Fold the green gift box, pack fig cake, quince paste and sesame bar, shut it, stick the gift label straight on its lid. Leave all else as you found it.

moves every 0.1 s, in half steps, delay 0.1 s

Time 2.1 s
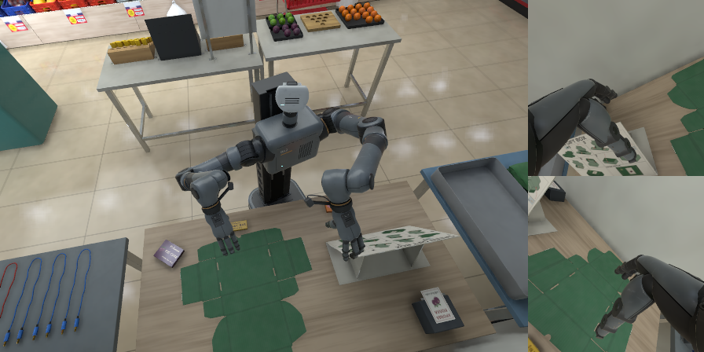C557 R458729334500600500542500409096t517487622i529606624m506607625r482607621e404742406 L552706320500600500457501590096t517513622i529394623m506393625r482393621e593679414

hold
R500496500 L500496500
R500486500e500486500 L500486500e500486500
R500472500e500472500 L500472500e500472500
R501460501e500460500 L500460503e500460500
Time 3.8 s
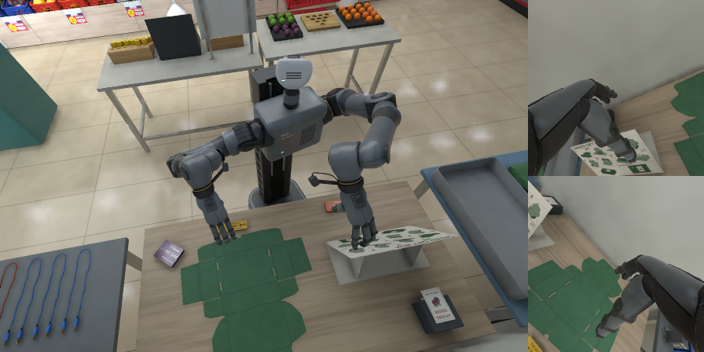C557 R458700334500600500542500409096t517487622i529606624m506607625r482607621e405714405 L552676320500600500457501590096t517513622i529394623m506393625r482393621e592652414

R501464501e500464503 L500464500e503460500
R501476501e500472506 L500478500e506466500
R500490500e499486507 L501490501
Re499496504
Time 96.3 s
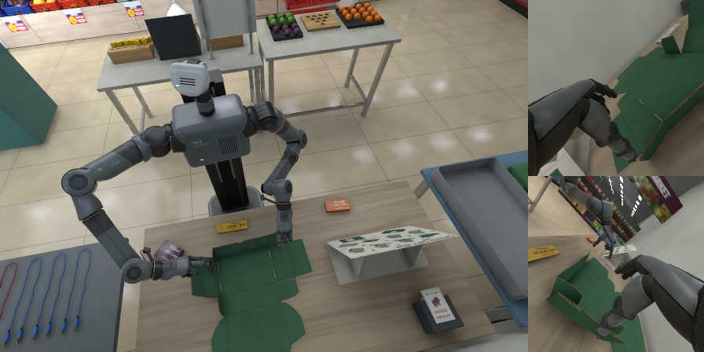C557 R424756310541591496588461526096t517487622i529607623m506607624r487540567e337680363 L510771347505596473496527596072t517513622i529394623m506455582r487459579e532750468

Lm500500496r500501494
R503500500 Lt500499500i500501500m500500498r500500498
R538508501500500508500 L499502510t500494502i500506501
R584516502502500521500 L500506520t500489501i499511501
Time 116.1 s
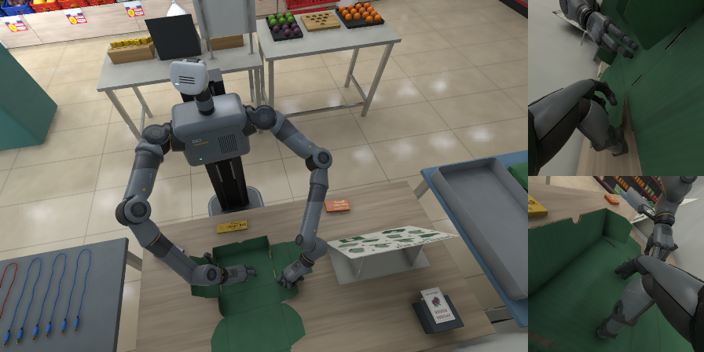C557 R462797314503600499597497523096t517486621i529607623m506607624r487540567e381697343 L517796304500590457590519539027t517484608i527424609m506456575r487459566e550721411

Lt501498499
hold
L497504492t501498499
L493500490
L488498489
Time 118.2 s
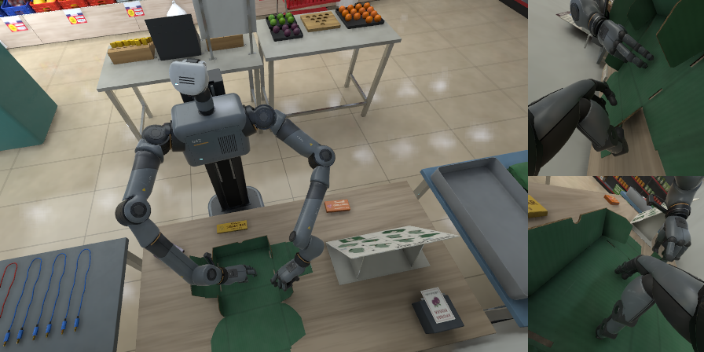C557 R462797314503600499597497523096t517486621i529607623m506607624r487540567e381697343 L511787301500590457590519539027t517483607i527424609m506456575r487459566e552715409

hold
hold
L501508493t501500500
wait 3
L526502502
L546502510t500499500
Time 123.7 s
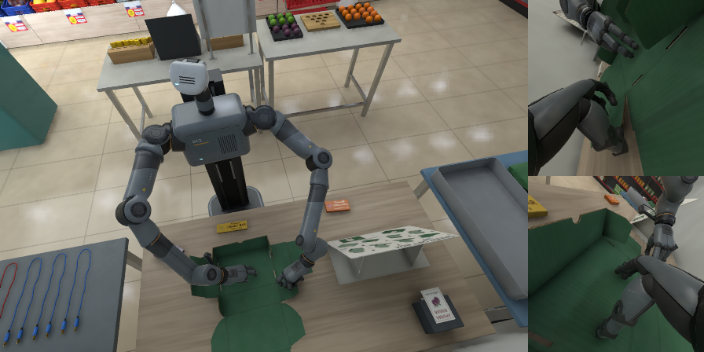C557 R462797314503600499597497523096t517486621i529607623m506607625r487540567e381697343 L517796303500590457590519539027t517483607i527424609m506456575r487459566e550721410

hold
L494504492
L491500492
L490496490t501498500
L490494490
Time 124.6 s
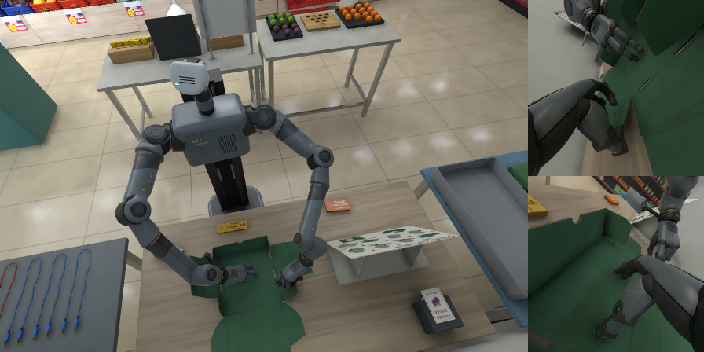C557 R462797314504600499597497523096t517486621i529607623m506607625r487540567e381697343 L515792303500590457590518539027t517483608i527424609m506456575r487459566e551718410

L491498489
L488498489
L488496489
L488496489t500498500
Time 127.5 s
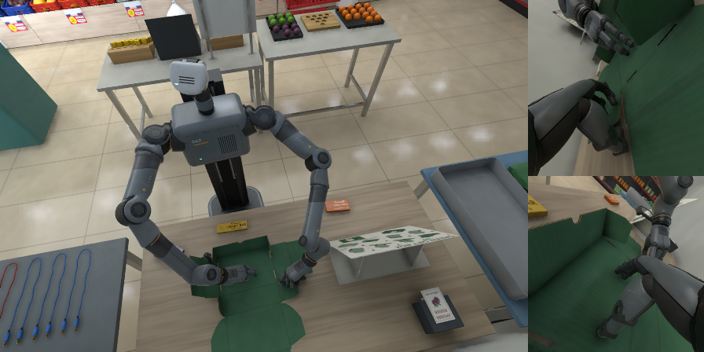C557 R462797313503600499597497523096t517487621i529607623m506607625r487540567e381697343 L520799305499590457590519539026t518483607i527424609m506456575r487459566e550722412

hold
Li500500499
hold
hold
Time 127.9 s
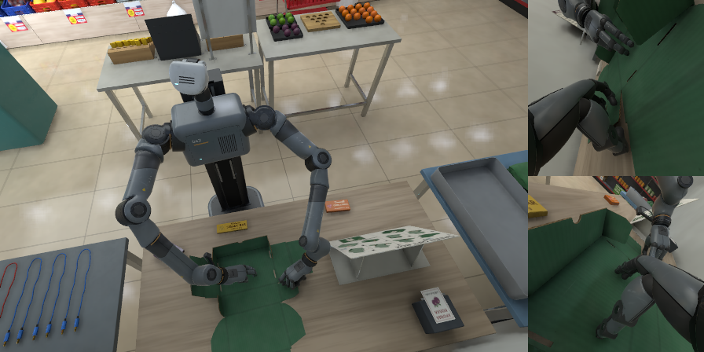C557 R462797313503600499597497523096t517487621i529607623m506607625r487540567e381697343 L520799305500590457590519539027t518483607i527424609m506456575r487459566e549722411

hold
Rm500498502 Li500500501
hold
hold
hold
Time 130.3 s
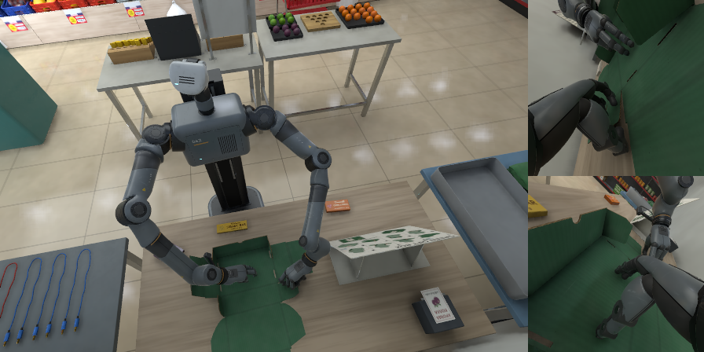C557 R462797313503600499597497523096t517487621i529607623m506607624r487540567e381697343 L520799305500590457590519539026t518483607i527425609m506456575r487459566e549722411

hold
Li500500501
hold
hold
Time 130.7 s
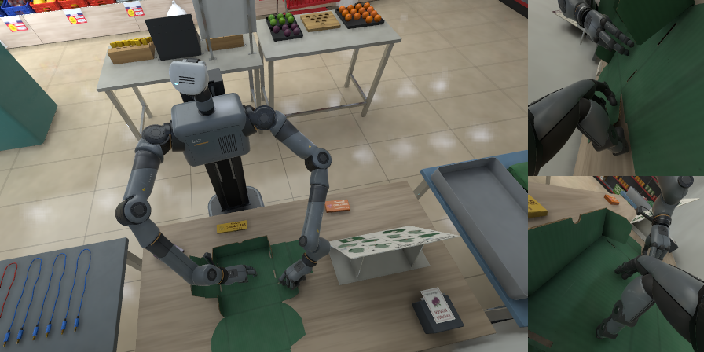C557 R462797313503600499597497523096t517487621i529607623m506607624r487540567e381697343 L520799305500590457590519539026t518483607i527425609m506456575r487459566e549722411

hold
Li500499500
hold
hold
Rm500497503
hold
hold
hold
Rm500497502
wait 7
Rm500497501
Li500501500
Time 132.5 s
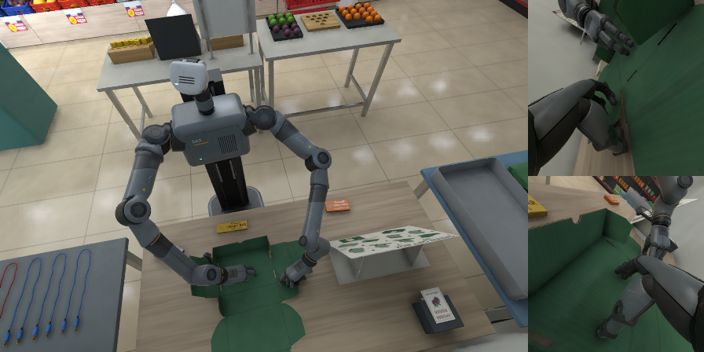C557 R462797313504600499597497523096t517487621i529607623m506607625r487540567e381697343 L520799305500590457590519539027t518483607i527424609m506456575r487459566e549722411

hold
hold
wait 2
L508504491497496506500
Rm500497503 L511500488495490514500
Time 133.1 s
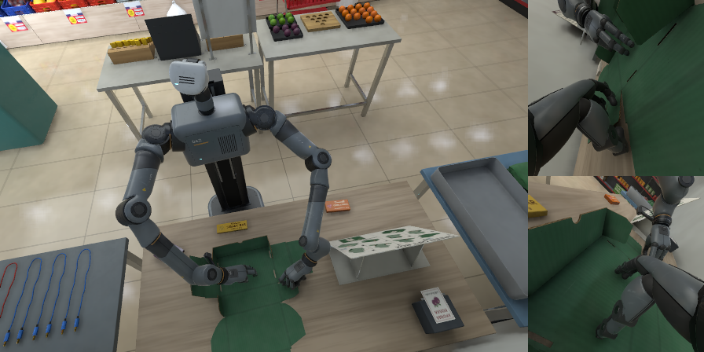C557 R462797313503600499597497523096t517486621i529607623m506607624r487540567e381697343 L520799305500590457590519539026t518483607i527424609m506456575r487459566e549722411

L510500484491488519500
L505502483492490517500i500499500
L495504485495494511500
L488506486
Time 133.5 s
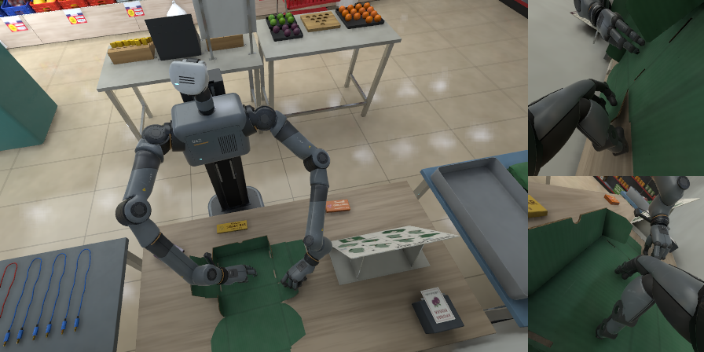C557 R462797313503600499597497523096t517486621i529607623m506607624r487540567e381697343 L521797303493587452584531544026t518483607i527425609m506456575r487459566e548726414

L484506488e500494492
L483506489e500492492
L487504488
L490502488
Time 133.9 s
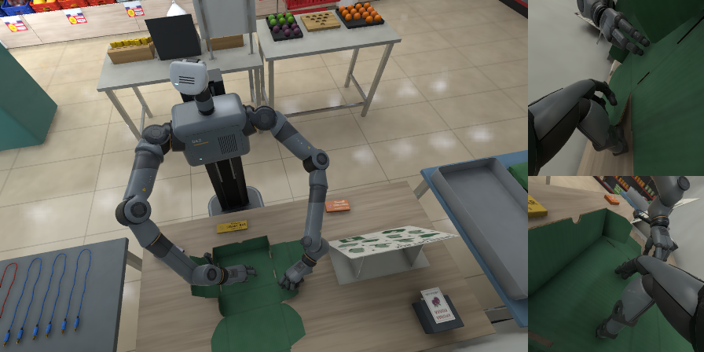C557 R462797313503600499597497523096t517487621i529607623m506607624r487540567e381697343 L517797301492586450583533544027t518483607i527424609m506456575r487459566e548726413

L497498480497502503500
L501494473492504506500
L495484476490504507500
L484474485493504507500
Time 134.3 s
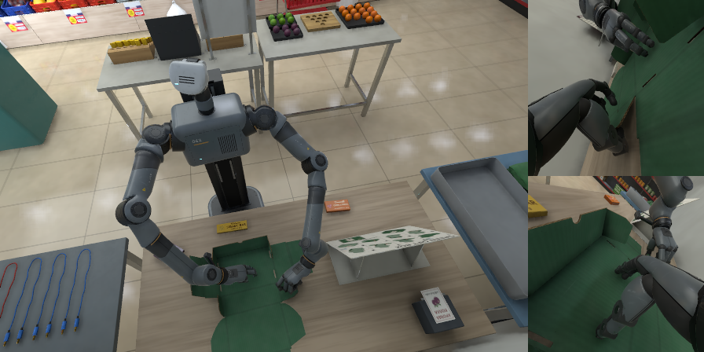C557 R462797313503600499597497523096t517487621i529607623m506607624r487540567e381697343 L515795298490584447583536542027t518483607i527424609m506456575r487459566e546728412

L478470488494504506500
L476472488
L471476487506506503500
L466478484513512501500t499500500
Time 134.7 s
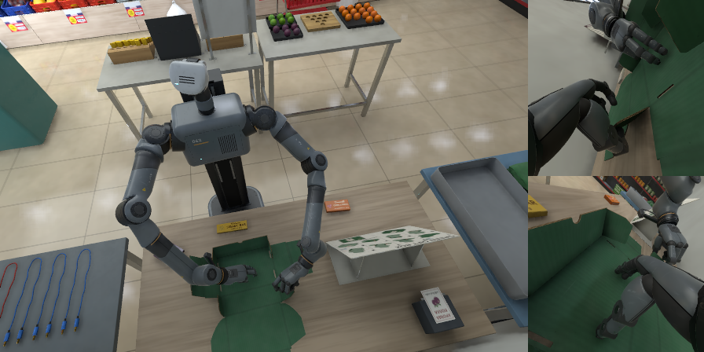C557 R462797313503600499597497523096t517486621i529607623m506607624r487540567e381697343 L510788297485581444583541538027t518483608i527424609m506456575r487459566e546727412

L460484481517516502500e489474456
L459492480520516502500
L457500478521514498500
L457508478522510491500
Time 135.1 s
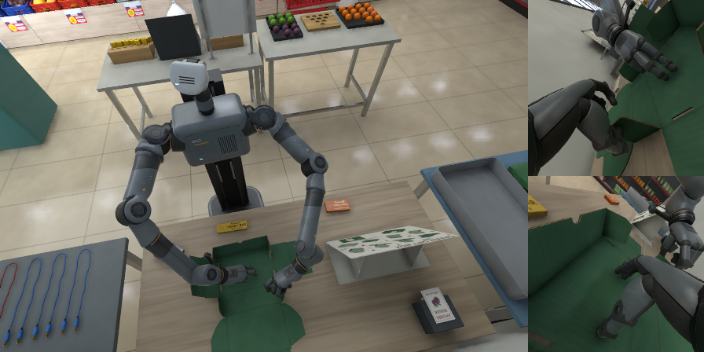C557 R462797313503600499597497523096t517486621i529607623m506607624r487540567e381697343 L501783295479587455586538533027t517484608i527424609m506456575r487459566e544722404

L460516478522502488500
L463522478518498487500
L464528480515496487500
L468534481514496488500t501499500
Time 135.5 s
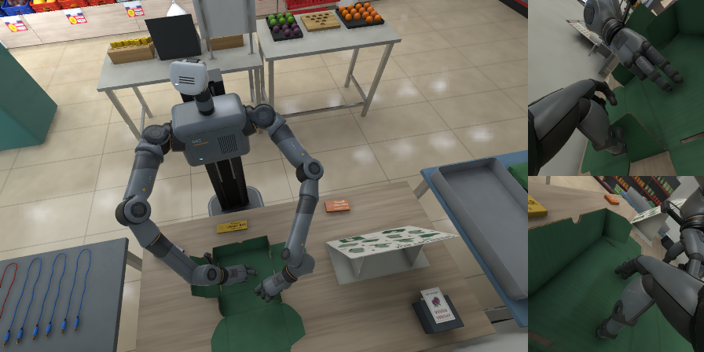C557 R462797313503600499597497523096t517487621i529607623m506607624r487540567e381697343 L492785292485594469590526535027t517484608i527424609m506456575r487459566e538718394

L477536486508498494500
L486536489501500501500
L493534490499500504500e480512495
L496530493497500506500
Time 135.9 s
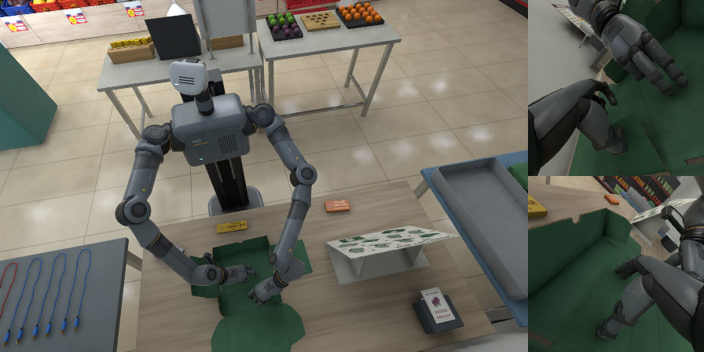C557 R462797313503600499597497523096t517487621i529607623m506607624r487540567e381697343 L486791290490596475590520538026t517483608i527424609m506456575r487459566e531719389

L498526493
L498524493499502504500
Rt500505501 L501516493t500501500
L503510494501500501500
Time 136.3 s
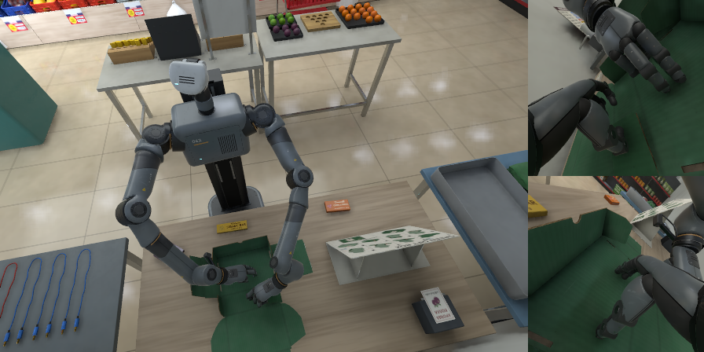C557 R462797313503600499597497523096t517487621i529607623m506607625r487540567e381697343 L485795290487595473590523537026t518483608i527424609m506456575r487459566e528721389

hold
hold
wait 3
Lt499501500
hold
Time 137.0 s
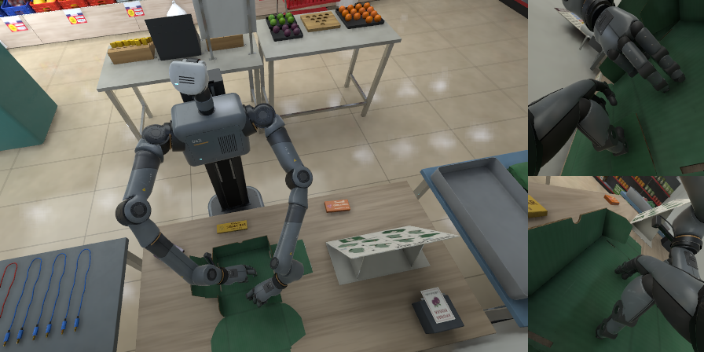C557 R462797313503600499597497523096t517486621i529607623m506607625r487540567e381697343 L484796290486595473590523537027t517483607i527424609m506456575r487459566e527722389

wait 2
L504504493
L511484494504498496500
L523462497504498493500
L538454503496500502500t501500501
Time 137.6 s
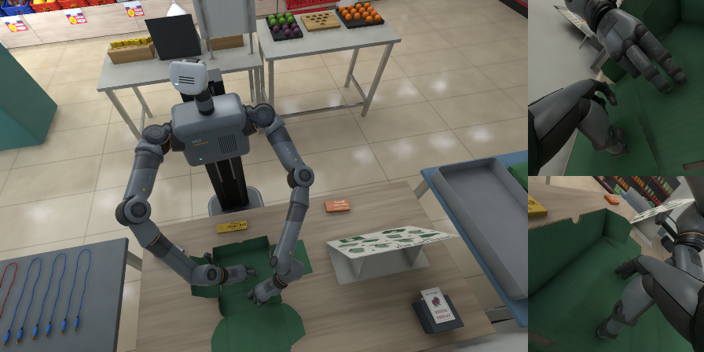C557 R462797313503600499597497523096t517486621i529607623m506607625r487540567e381697343 L486792290489596474590521538027t517484607i527424609m506456575r487459566e529720389

L554460510486502512500t501500500
L564474514481502517500e551510551
L564488514476500519500t500499500e542522554
L561504511476494513500
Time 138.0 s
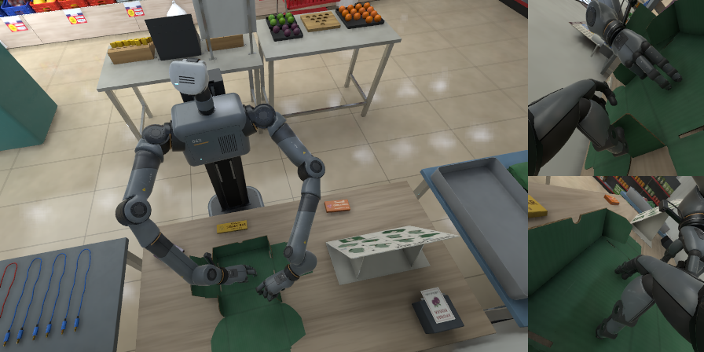C557 R463797313503600499597497523096t517486621i529607623m506607625r487540567e381697343 L497783293481591463588532534027t518484608i527424609m506456575r487459566e540718397

L551514516482490505500
L532514547497498497500
L518512583515510493500
L525512598522516491500e549458550
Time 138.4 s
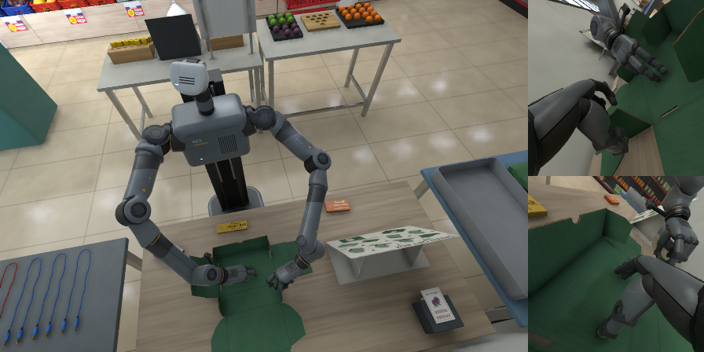C557 R463797313503600499597497523096t517486621i529607623m506607625r487540567e381697343 L505784302481587455587536533027t517483608i527424609m506456575r487459566e548722409

L543518594524516490500
L563522582525516491500
L577524573527516489500
L584526566525516491500
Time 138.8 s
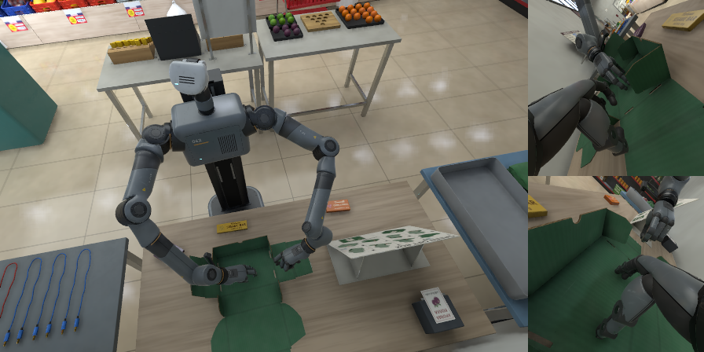C557 R463797313503600499597497523096t517486621i529607623m506607625r487540567e381697343 L515786323484595472593524528027t517483608i527424609m506456575r487459566e557714420

L584530566525516491500e512482514
Rm500498502 L575548558520512494500e506492508
L562564542511508497500e497514506
L536556523
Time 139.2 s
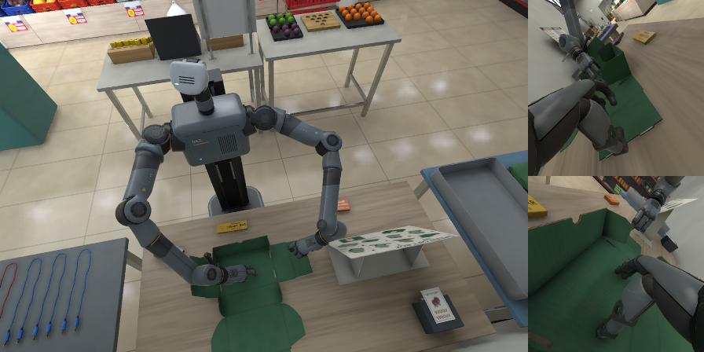C557 R463797313503600499597497523096t517486621i529607623m506607625r487540567e381697343 L531794338488598487597515521027t517483608i527424609m506456575r487459566e560711424

L514534502
L506520494
L503516494
hold
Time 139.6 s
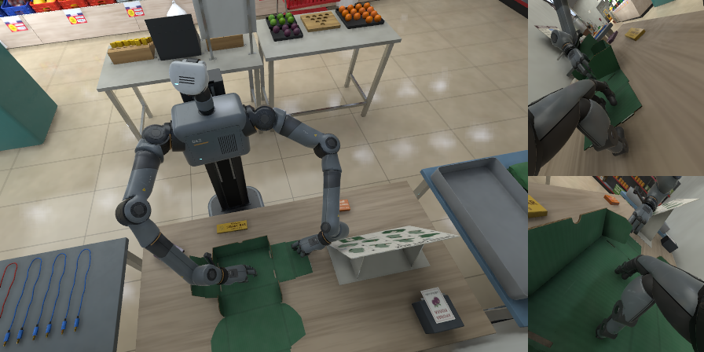C557 R463797313503600499597497523096t517486621i529607623m506607625r487540567e381697343 L534800341488599488597514520027t517483608i527424609m506456575r487459566e559714424

hold
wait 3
L496508493
L486508492
L483508492
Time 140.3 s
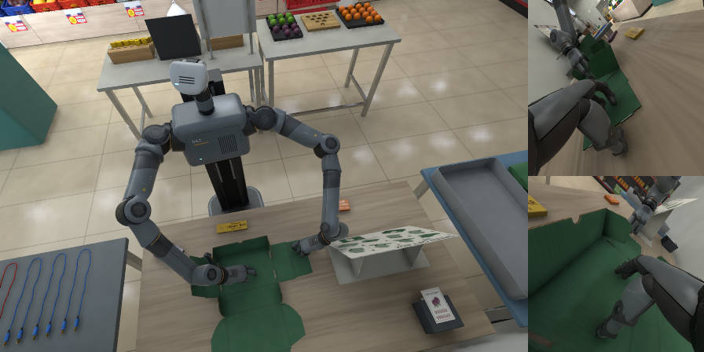C557 R463797313503600499597497523096t517486621i529607623m506607625r487540567e381697343 L534800341488599488597514520027t517483608i527424609m506456575r487459566e559715424

L487508490
L490508490
L490508490501500501500t500500499
Rm500498501 L490508490t500499499
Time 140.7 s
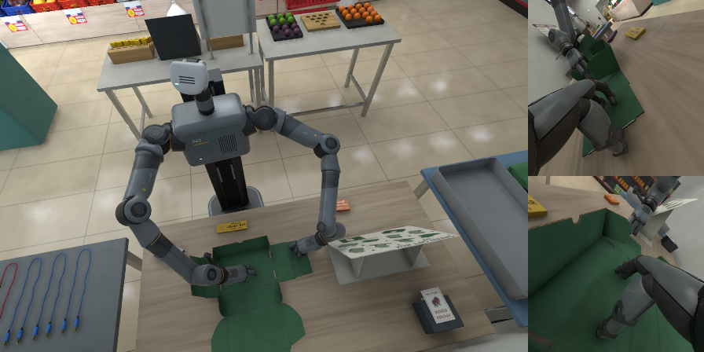C557 R463797314503600499597497523096t517486621i529607623m506607625r487540567e381697343 L531800340489599488597513521028t517485608i527424609m506456575r487459566e559715424

hold
R499540501 L491508492t500498499
Rm500499502 L491508492t500497499
hold
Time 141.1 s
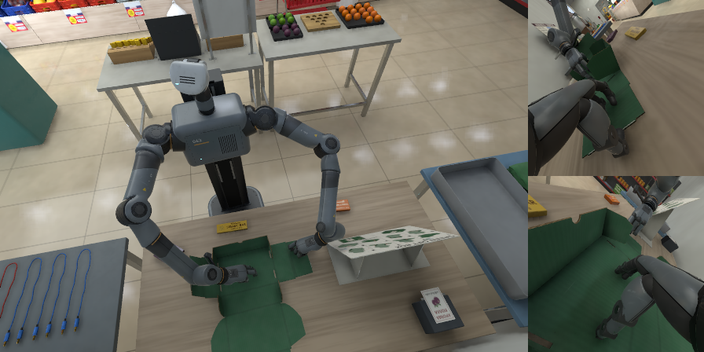C557 R463797314503600499597497523096t517486621i529607623m506607624r487540567e381697343 L531800340490599488597513521029t517485608i527424609m506456575r487459566e559715424

Lt500496499
Rm500499503 L491506492
L493502490t500495499
L493496490
L493492490
L491488492t500494498
L490486490
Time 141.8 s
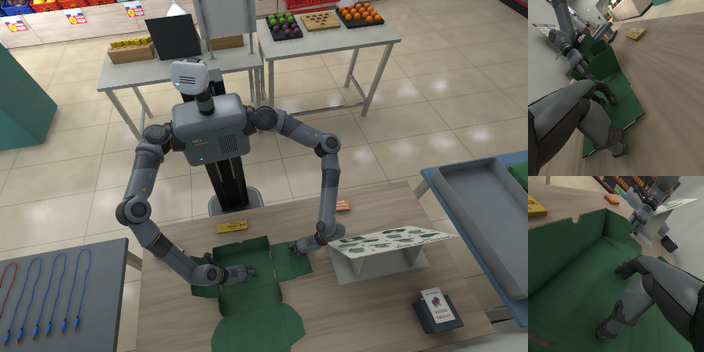C557 R463797313503600499597497523096t517486621i529607623m506607625r487540567e381697343 L531799340489599488597513521029t517486608i527424609m506456575r487459566e559714425

R499540501 L490484490t500493497
L487482490
L483482489
L480482489t501494497
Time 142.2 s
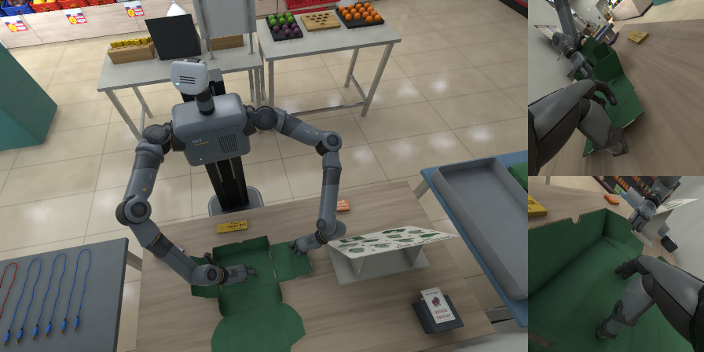C557 R463797314503600499597497523096t517486621i529607623m506607625r487540567e381697343 L531794340489599488597513521027t517484608i527424609m506456575r487459566e560712426

Rm500500502 L476482488
L473484488e503486497
L470486488
L470490488
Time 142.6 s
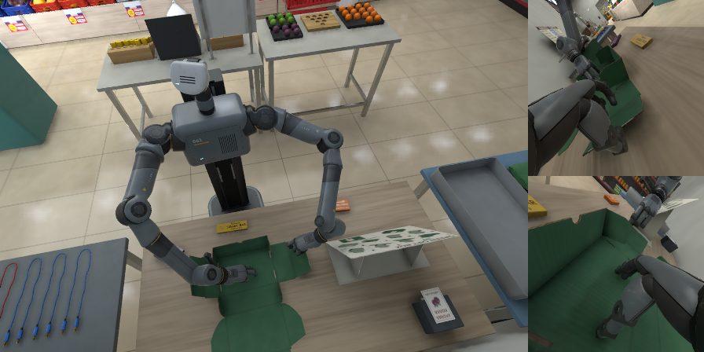C557 R463797314504600499597497523096t517486621i529607623m506607625r487540567e381697343 L529789340490599488597513521025t517482607i527424609m506456575r487459566e561709426

L473496488t501497499
Lt501499500
hold
Rt501505501 Lt501501501
